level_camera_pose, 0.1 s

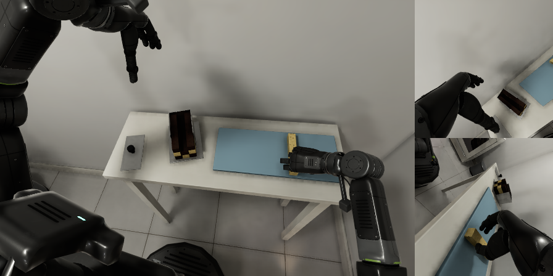R 240 686 342, 7 87 50, -99 0 15, 31, tips 15 24 124, 24 69 125, 6 70 126, -10 40 66, -21 39 59. L -163 301 422, 0 100 0, -28 0 -96, 96, tips 15 12 123, 21 -106 124, 4 -106 125, -13 -107 122, -28 -104 102. Base. Camera 742, -7 83 56, 100 8 0
R560672335507587550401500515031t500500500i500500500m500500500r500500500l500500500 L459575355500600500472500404096t500500500i500500500m500500500r500500500l500500500 B500500500

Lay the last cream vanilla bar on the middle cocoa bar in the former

R560675335507587550401500515030t500501500m500498499l501500499
